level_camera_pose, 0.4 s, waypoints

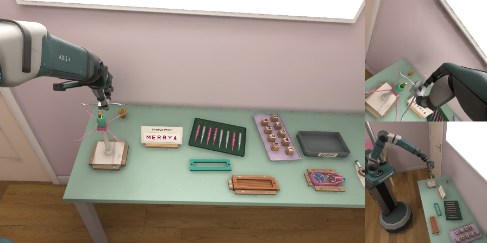R -203 562 613, 8 100 0, -3 0 100, 16, tips 15 24 124, 15 66 125, 6 45 63. Base. Camera 872, 4 72 69, 100 -6 0
R449640403508600500497500600016t500500500i500500500m500500500 B500500500

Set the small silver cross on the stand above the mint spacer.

R448646407508600500496501600001t501516496i502486496
